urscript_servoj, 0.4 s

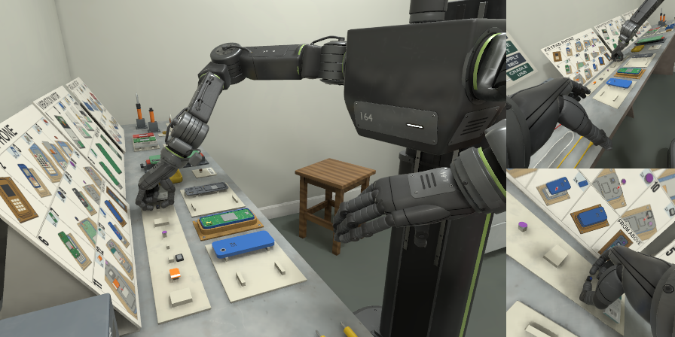R joints 96 59 -123 106 43 -49 81, 545 -295 3, 0 0 -100, 99 -16 0, 8, tips 14 25 91, 15 54 92, 5 37 63, -8 34 56, -18 33 50. L joints 117 88 -126 131 111 -34 -7, 389 200 136, -9 -41 -91, -76 62 -21, 81, tips 13 10 103, 18 -89 104, 3 -90 105, -11 -90 102, -24 -88 86. Torso joints 657. Base. Camera 704 434 353, -47 -81 -34, -86 51 -3
servoj([1.6788, 1.0324, -2.1426, 1.8499, 0.7546, -0.8472, 1.4178]) # right
rq_move(230) # right
set_thumb([0.014, 0.025, 0.091]) # right
set_index([0.015, 0.054, 0.092]) # right
set_middle([0.005, 0.037, 0.063]) # right
set_ring([-0.008, 0.034, 0.056]) # right
set_little([-0.018, 0.033, 0.050]) # right
servoj([2.0348, 1.5435, -2.1949, 2.2926, 1.9399, -0.5894, -0.1141]) # left
rq_move(0) # left
set_thumb([0.013, 0.010, 0.103]) # left
set_index([0.018, -0.089, 0.104]) # left
set_middle([0.003, -0.090, 0.105]) # left
set_ring([-0.011, -0.090, 0.102]) # left
set_little([-0.024, -0.088, 0.086]) # left
set_torso([0.657])
set_base([0.000, 0.000, 0.0000])

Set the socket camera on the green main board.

rq_move(255) # right
set_thumb([0.014, 0.030, 0.091]) # right
set_index([0.016, 0.045, 0.092]) # right
set_middle([0.005, 0.036, 0.062]) # right
set_ring([-0.009, 0.034, 0.056]) # right
set_base([0.000, 0.000, -0.0002])
